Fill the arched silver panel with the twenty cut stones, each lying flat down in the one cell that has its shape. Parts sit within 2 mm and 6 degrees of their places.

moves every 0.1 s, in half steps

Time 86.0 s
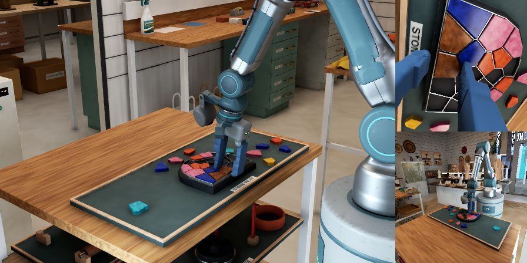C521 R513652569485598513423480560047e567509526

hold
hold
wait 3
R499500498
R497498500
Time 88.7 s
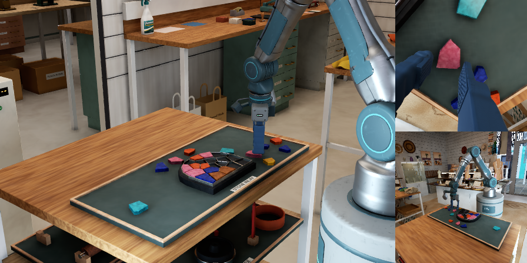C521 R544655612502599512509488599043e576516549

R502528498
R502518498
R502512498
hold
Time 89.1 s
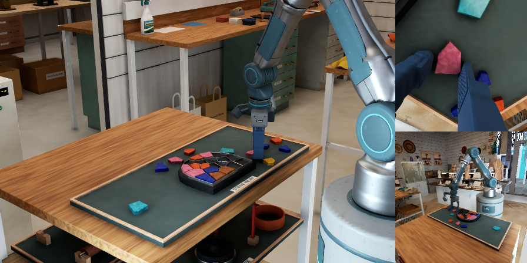C521 R544659612502599512509488599043e574519551

hold
R501500496
R501500496502500500482
hold
hold
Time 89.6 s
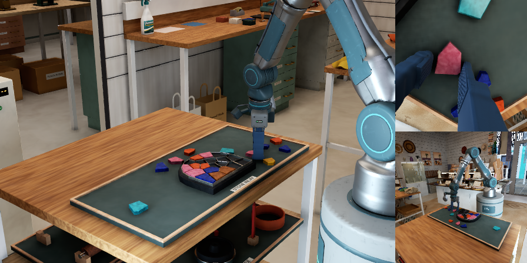C521 R544659612502599513509487599043e574519551

hold
hold
hold
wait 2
R502478498
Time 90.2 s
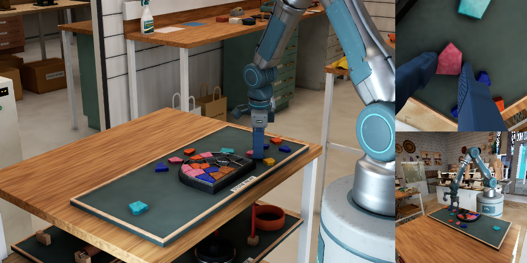C521 R544659612502599513509487599035e574519551

R501454496500498500500
R497442492500484500500
R489450489500466500500
R477470484500436500500
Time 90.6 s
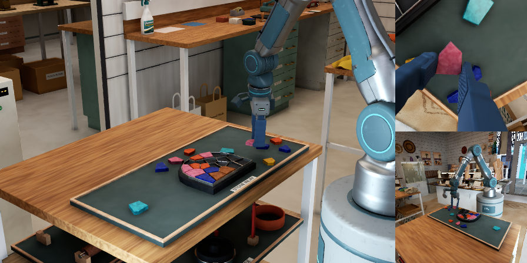C521 R542648611500599513493487599035e577514545

R468488476498410500500
R463500472500398500500
R463500470499396502500
R464500470499396502500
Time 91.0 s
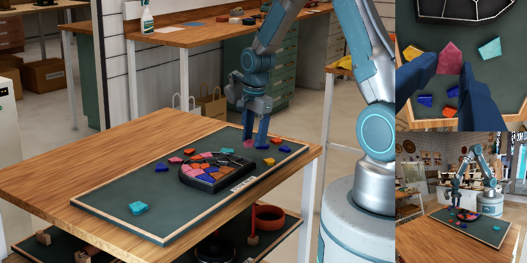C521 R534648606492599510430487570035e577513543

R465500470499394502500
R465502470499394501500
R465500470499396503500
R464500471501396502500
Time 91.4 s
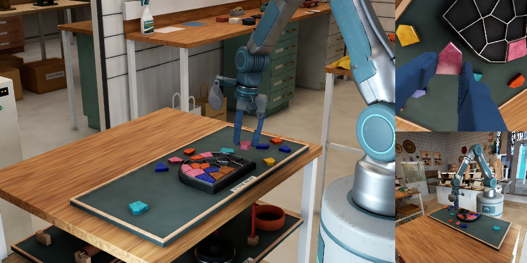C521 R527648600487599502401487505035e575513543

R464500470500394502500
R466502468498394500500
R467500469498396500500
R467500469499396502500
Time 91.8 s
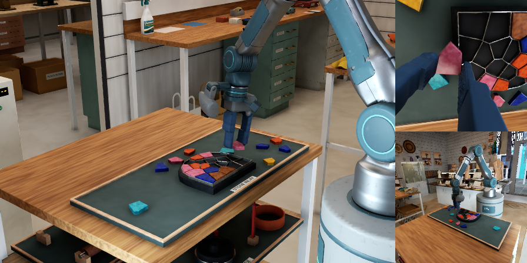C521 R519648595490599492424487437035e570515543

R467500470499396502500
R469502471499396501500
R470502473500398500500
R473508477500414500500
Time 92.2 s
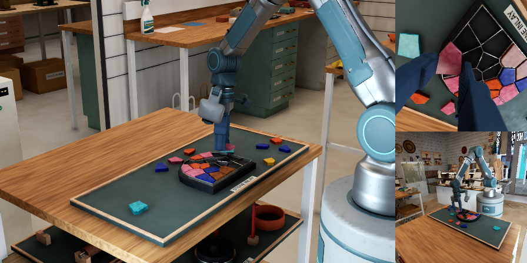C521 R513648589497599487485487402035e565518543

R481514483500436500500
R491512489500464500500
hold
hold
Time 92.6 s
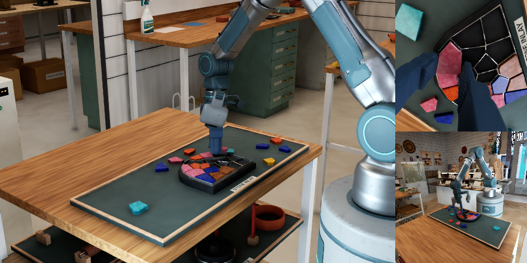C521 R511650588500599486507486401035e561520544

hold
hold
R500506496
R500512496498500502500
R502514496
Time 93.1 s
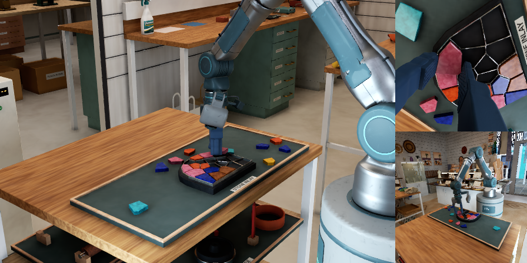C521 R510651588500599486507486401035e561521544

R502512498
R502508498
R502506496
R502504496
